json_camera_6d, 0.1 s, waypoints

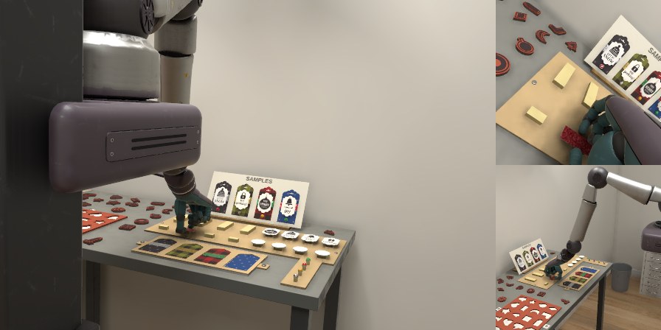R -154 173 1150, -5 99 15, 36 -12 92, 11, tips 17 28 106, 17 66 108, 6 44 74, -10 40 66, -21 39 60. Base. Camera 348, 6 -99 -15
{"arm": {"position": [-0.154, 0.173, 1.150], "rotation": [-0.931, -0.104, 0.350, 0.361, -0.120, 0.925], "gripper": 0.011, "thumb": [0.017, 0.028, 0.106], "index": [0.017, 0.066, 0.108], "middle": [0.006, 0.044, 0.074], "ring": [-0.010, 0.040, 0.066], "little": [-0.021, 0.039, 0.060]}, "base": [0.000, 0.000, 0.000]}

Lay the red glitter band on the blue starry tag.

{"arm": {"position": [-0.154, 0.172, 1.150], "rotation": [-0.929, -0.110, 0.355, 0.366, -0.112, 0.924], "gripper": 0.008, "thumb": [0.017, 0.030, 0.105], "index": [0.017, 0.064, 0.107], "middle": [0.006, 0.044, 0.073], "ring": [-0.010, 0.040, 0.066], "little": [-0.021, 0.039, 0.059]}, "base": [0.000, 0.000, 0.000]}
